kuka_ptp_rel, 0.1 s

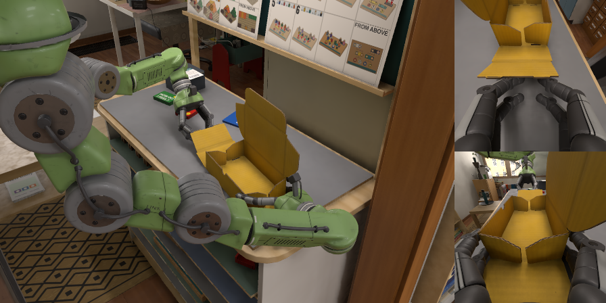R joints 23 11 42 19 116 -127 23, 535 -135 44, 8 96 -25, 100 -9 0, 124, tips 18 -80 141, 18 60 148, -18 61 147, -18 -80 142. L joints 20 16 53 17 89 -133 24, 549 196 46, -9 -70 -71, -99 15 -3, 20, tips 18 19 147, 18 -17 146, -18 -18 146, -18 18 146. Torso joints 668. Base. Camera -8 -737 718, 48 68 -56, 81 -59 -2

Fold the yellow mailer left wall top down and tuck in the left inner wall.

R: PTP_REL {A1 -0.03, A2 0.18, A3 -0.17, A4 -0.07, A5 -0.06, A6 0.08, A7 -0.07}
R: GRIP(109.1)
L: PTP_REL {A1 -1.08, A2 -1.09, A3 1.05, A4 1.60, A5 -0.12, A6 -0.59, A7 -2.35}
L: GRIP(24.4)
L: SET_thumb({thumb_x 0.0, thumb_y -1.5, thumb_z -0.5})
